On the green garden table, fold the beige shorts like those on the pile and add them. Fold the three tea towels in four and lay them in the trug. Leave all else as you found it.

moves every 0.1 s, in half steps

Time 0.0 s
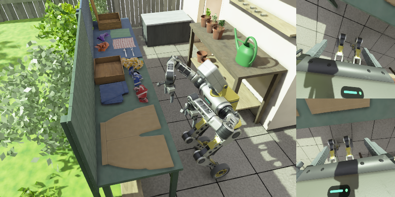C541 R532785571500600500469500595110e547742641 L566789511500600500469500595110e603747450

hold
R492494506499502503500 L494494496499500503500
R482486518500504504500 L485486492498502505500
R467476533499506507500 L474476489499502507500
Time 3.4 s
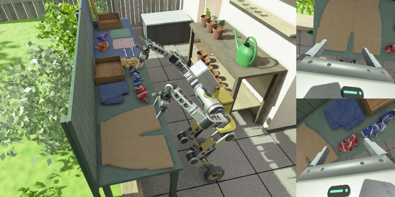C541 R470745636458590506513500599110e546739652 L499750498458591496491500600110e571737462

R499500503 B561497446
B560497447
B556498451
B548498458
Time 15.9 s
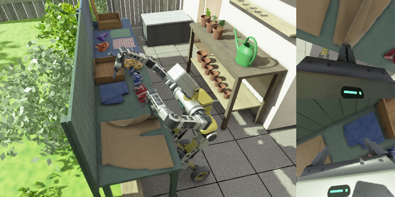C541 R422747605457590500498500600110e496740636 L498799538500600500462501592004e527746472

R487534426499496503500
R486540420499496503500
R487542421499496503460
R486544424499494503473
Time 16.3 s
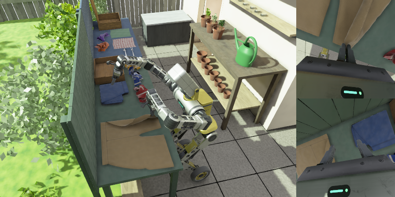C541 R419756588455589498495500600054e492742631 L498799538500600499462501592004e527746472

R484546425499494503500
R482550426499494503500
R481552429500496504500
R480554431500496504500
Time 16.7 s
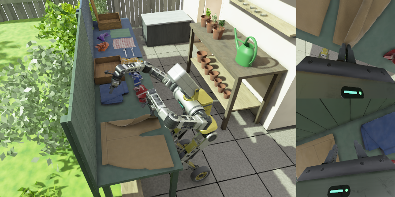C541 R415767572453588496492500600050e487744624 L498799538500600499462501592004e527746472

R480556434499494503500
R479560437499494503500
R478562439499494503500e484516465
R477564442500494504500
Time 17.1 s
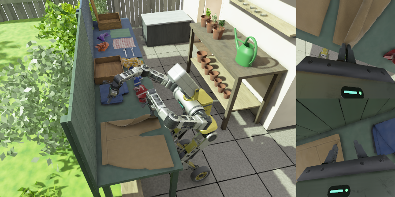C541 R411780559452587494487500599050e483748616 L498799538500600499462501592004e527746472

R476564445498494505500
R475568448
R474570453499496503500
R473572456500494504500
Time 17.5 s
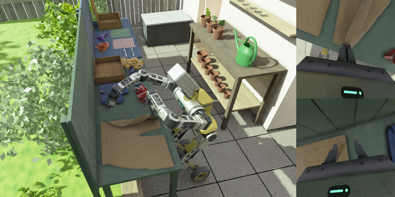C541 R405795548450586492484500599050e479754608 L498799538500600499462501592004e527746472

R470574459500494504500
R470576464499494503500
R470578468
R473580473
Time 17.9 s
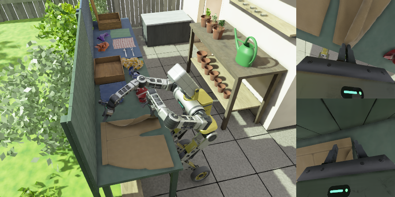C541 R399812540449585490481500598050e476764600 L498799538500600499462501592004e527746472

R475578477
R478564484
R484546490
R491524496
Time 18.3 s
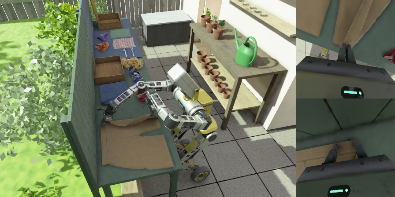C541 R395824537449585490481500598050e476772592 L498799538500600499462501592004e527746472

hold
hold
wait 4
R500502500
R500506500
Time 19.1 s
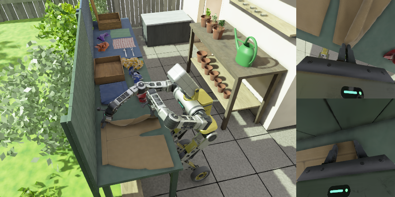C541 R394824537448585490481500598050e476773591 L498799538500600500462501592004e527746472

R500508500
R500508500
R500508500
R500508500
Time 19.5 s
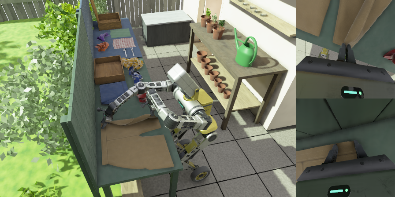C541 R394826537448585490481500598050e476774591 L498799538500600500462501592004e527746472

R500508500
R500508500500500500494
R501508497
R501508497500500500492
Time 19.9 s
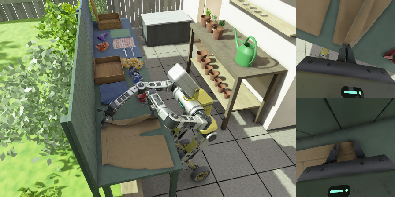C541 R394826537448585489481500598045e476774592 L498799538500600499462501592004e527746472

R500510496
R500510496502500499494
R502510495
R503510496501500497494
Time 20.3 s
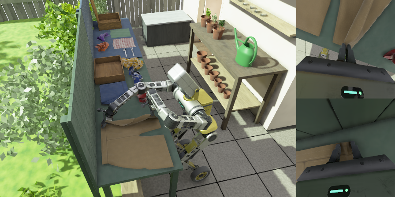C541 R394826536447584490481500598032e476774591 L498799538500600499462501592004e527746472

R502510495
R502510495502500499493
R503512492
R502512495500500500494
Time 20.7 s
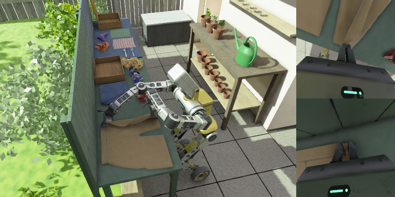C541 R395826535447584490481500598019e476774590 L498799538500600499462501592004e527746472

R502512495
R500512496501500497493
R502512495501500497493
R502512495
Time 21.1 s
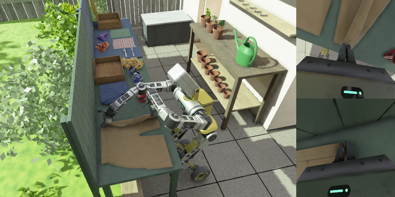C541 R395826534447584490481500598009e476774589 L498799538500600499462501592004e527746472

hold
hold
R501514497
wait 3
R502506495 L502496490500502500500
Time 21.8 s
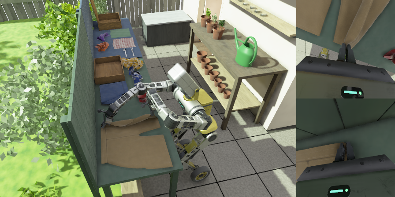C541 R395826534447584490481500598009e476774589 L498799538500600499462501592004e527746472

R503496492500498500500 L505492479500506500500
R504482487499498503500 L508486467500508500500
R503468485 L513482460500510500500
R504464482500500504500 L516482456502512499500
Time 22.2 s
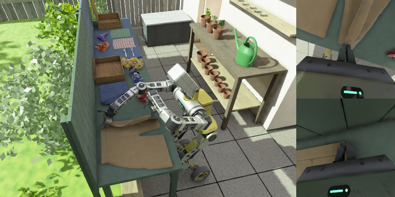C541 R395822532446584489480500598008e476772588 L499796531500600500467500594004e530746466

R505468479498500505500 L515486454500512500500
R506470477 L514488452499508498500
R505470475499500503500 L514488452499506498500
R508474471500500504500 L514490452500506500500
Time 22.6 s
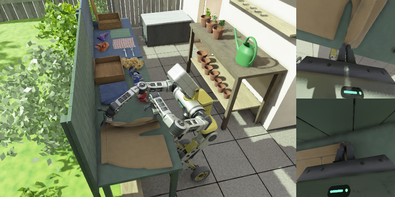C541 R397816527444582489480500598008e477769585 L503793521500600500474500597004e535747457

R509474469 L514492452500504500500
R509476464499500503500 L514492452500504500500e532500466
R508478462499500503500 L514492452499506498500
R508480460499500503500 L515494454
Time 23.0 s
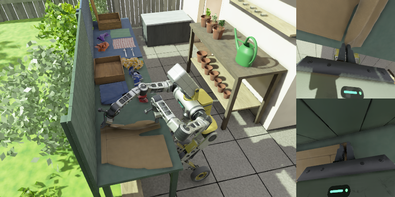C541 R399810519442581488480500598008e480768578 L506792511500600500478500597004e542748450

R510482459499500503500 L515496454500504500500
R510488463499500503500 L512496462500504500500
R507492474499500503500 L509498473500504500500
R503496487 L504500487
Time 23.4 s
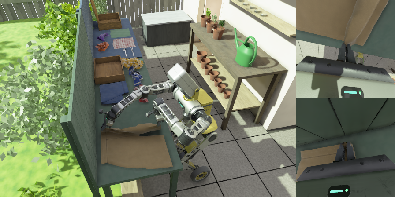C541 R401807512441580488480500598008e483768571 L508791503500600500481500598004e547750444

hold
hold
hold
hold
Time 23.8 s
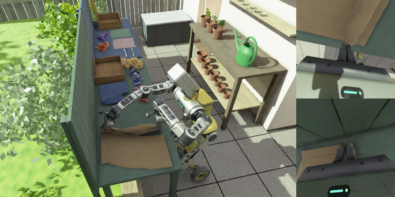C541 R401807511441580488480500598008e483768570 L508791502500600500481500598004e547751443

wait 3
R498500501
R497500504 L499500503 B500500501
B500500502
R500500504 B500500504
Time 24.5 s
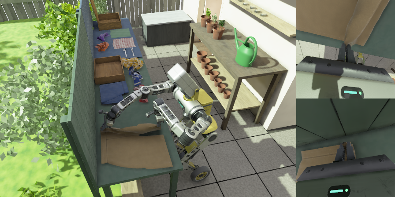C541 R400807511441580488480500598008e483768570 L508791502500600500480500598004e547751444

R498500505500502500500 L498500501500502500500 B500500505
R497500508 L497500504 B500500506
R497500513500502500500 L496500505500502500500 B500500507
R498500517 L495500507500502500500 B500500509
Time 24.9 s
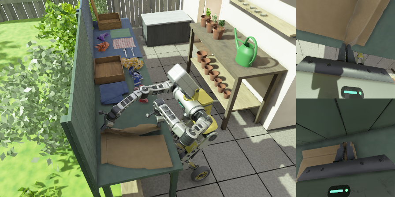C541 R401807510441580488480500598008e482767570 L509791502500600500480500598004e549751444

R496500518500502500500 L495500507500504500500 B500500510
R494500519500504500500 L495500507 B500500511
R493498526500504500500 L494498510500504500500 B500500513
R494498528500504500500 L493498513500504500500 B500500514
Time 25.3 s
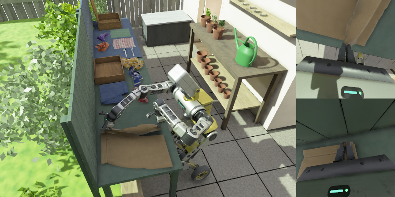C541 R401807508441579487478500598008e479766572 L509791501500600500479500598004e550750444

R491500531500506500500 L490500512500504500500 B500500515
R491502534500506500500 L489500513500506500500 B500500515
R491500539500506500500 L488500515500506500500 B500500516
R490498541500506500500 L489500517500506500500 B500500518
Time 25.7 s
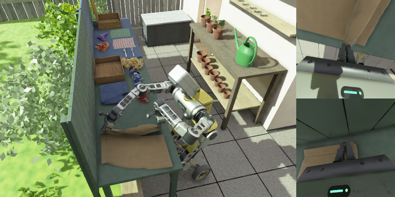C541 R401807508441579487478500598008e476765574 L509791501501600500478500598004e553750445

R490500541500506500500 L489500517500508500500 B500500519
R489500544500508500500 L488500515500508500500 B500500519
R488500547500508500500 L487500518500508500500 B500500520
R487500549500508500500 L486500521500508500500 B500500521
